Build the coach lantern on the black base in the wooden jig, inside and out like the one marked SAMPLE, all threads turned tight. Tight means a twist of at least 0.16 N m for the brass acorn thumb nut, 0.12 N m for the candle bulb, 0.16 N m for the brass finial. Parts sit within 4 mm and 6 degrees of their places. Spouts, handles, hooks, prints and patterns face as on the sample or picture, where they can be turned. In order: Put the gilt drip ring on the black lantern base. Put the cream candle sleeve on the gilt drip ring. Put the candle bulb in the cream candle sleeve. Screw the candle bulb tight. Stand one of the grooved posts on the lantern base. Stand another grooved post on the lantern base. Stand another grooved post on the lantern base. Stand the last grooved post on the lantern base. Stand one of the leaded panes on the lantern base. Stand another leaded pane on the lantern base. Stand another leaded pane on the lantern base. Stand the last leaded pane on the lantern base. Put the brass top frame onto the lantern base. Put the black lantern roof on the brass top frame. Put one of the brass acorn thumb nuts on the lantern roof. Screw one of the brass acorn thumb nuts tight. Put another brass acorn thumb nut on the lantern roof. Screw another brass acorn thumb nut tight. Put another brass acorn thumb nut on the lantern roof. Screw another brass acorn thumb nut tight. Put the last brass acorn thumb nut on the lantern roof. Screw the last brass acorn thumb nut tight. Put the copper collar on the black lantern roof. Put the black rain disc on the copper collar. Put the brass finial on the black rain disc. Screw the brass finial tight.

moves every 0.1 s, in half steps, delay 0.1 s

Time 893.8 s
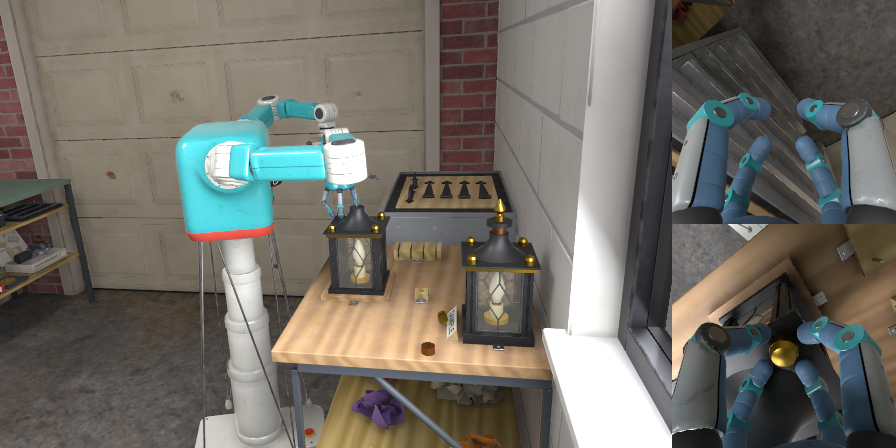C517 R497611624500600500600500509032t500477623i523500623m500523623r477500623e501558552 L487603753500600501400500507033t500523623i523500623m500477623r477500623e430547798

R500498500499386498500
R499496498499386498500
R497496500500390500500
R497498500500400500500
R500498500500416500500
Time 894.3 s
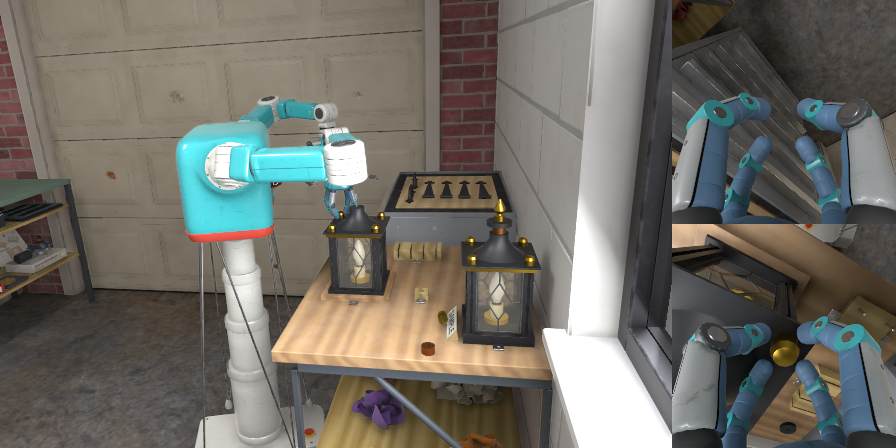C517 R497610624500600500543500590032t500477623i523500623m500523623r477500623e501559552 L487603753500600501400500507033t500523623i523500623m500477623r477500623e430548798

R500498500500450500500
R498498501500482500500
hold
hold
R499498498500502500500t500503500i496500500m500495499r504500500
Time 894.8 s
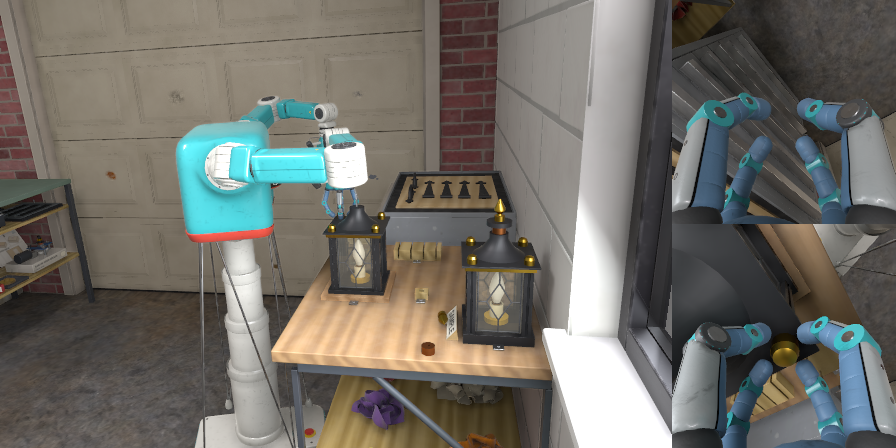C517 R497611624500600500504500600032t500477623i523500623m500523623r477500623e501560552 L487603753500600501400500507033t500523623i523500623m500477623r477500623e430548798

R499498498500504500500t500504500
R497498500500504500500t500504500i495500500m500495500r505500500
R497498500500504500500t500504500i495500500m500496500r505500500
R498498501500504500500t500504500i495500500m500496500r505500500
R500496500500504500500t500504500i495500500m500495500r505500500
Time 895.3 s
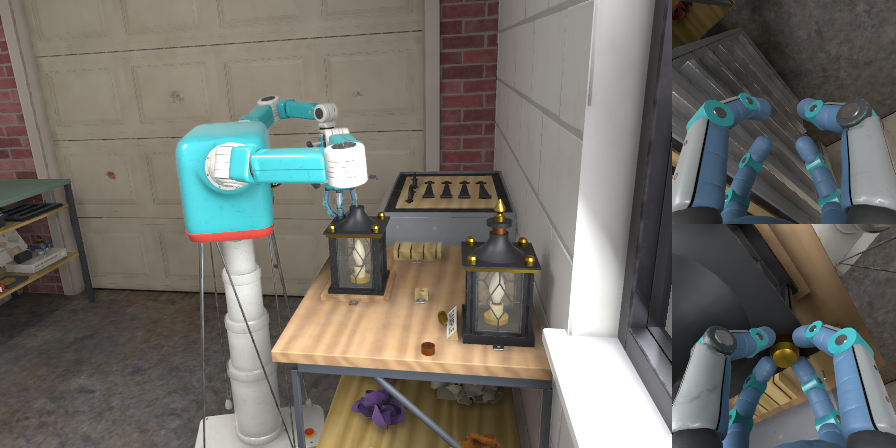C517 R497611624500600500507500600022t500482623i518500623m500518623r483500623e501560552 L487603753500600501400500507033t500523623i523500623m500477623r477500623e430548798

R499496498499504498500t500499500i500500499m500495500r503500500
R499498498499512498500t500506497i490500495m500491495r509500495
R498498501500548500500t500517490i475500484m500476484r524500484
R499498498500588500500t500524484i465500474m500467473r534500473
R499496498500608500500t500519488i472500481m500473481r527500481e499490496
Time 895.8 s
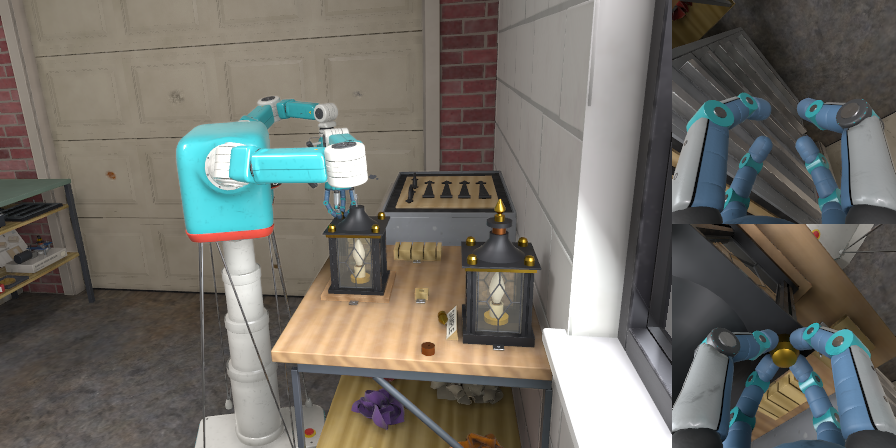C517 R497611624500600500533500595016t500485622i515500622m500515622r486500622e502560552 L487603753500600501400500507033t500523623i523500623m500477623r477500623e430548798

R500494500500612500500t500519488i471500480m500472480r528500480
R500494500502612499500t500520487i469500478m500471479r530500478
R500494500502612499500
R500494500500614500500t500523485i467500474m500468475r532500474
R500494500500614500500t500525482i464500470m500465471r535500470
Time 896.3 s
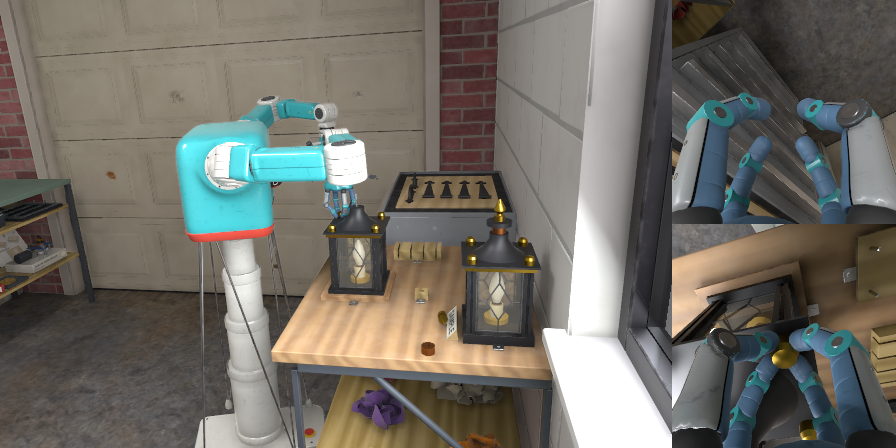C517 R497611624500600500598500521015t500486622i515500622m500514622r486500622e501559552 L487603753500600501400500507033t500523623i523500623m500477623r477500623e430548798

R500494500500614500500e499488496
R500494500502614499500
R500494500500614500500
R500494500500614500500
R500494500500612500500
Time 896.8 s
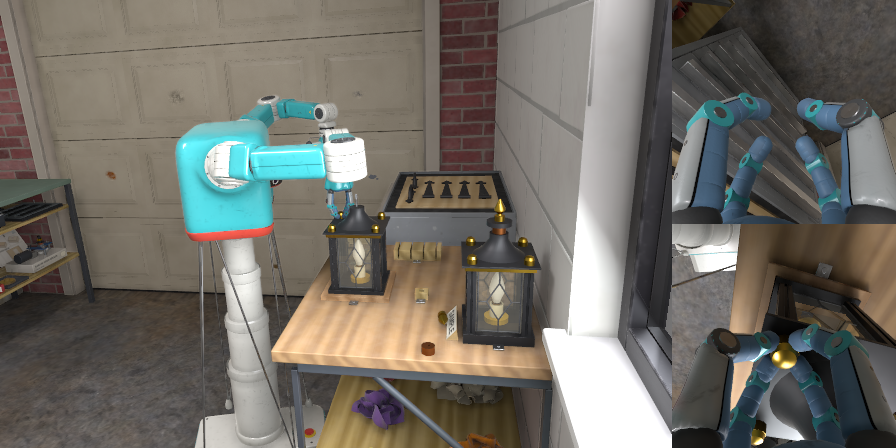C517 R497611624499600500567500426015t500486622i514500622m500514622r486500622e501557552 L487603753500600501400500507033t500523623i523500623m500477623r477500623e430547798

R500494500500612500500
R500494500500614500500e498484501
R500494500499614498500
R500494500499614498500
R502494499500612500500
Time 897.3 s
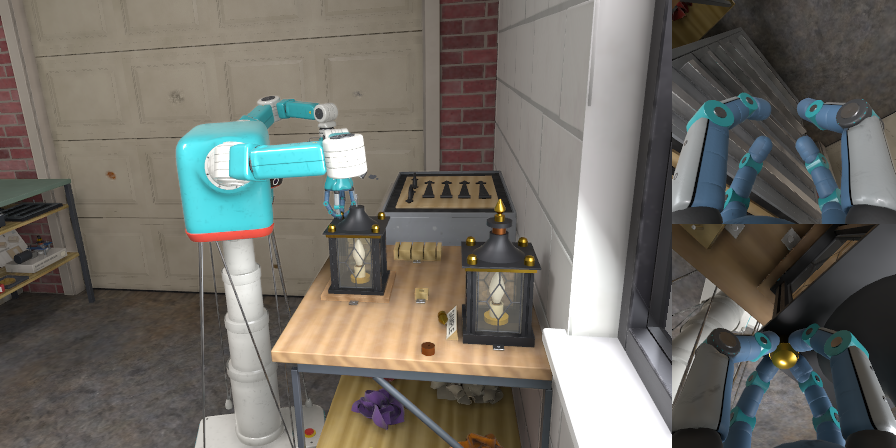C517 R497611624500600500470500405015t500486621i514500622m500514622r486500622e501555552 L487603753500600501400500507033t500523623i523500623m500477623r477500623e430548798

R502492499502614499500
R499492498500614500500
R499494498500614500500
R500494497500612500500
R499492498500612500500
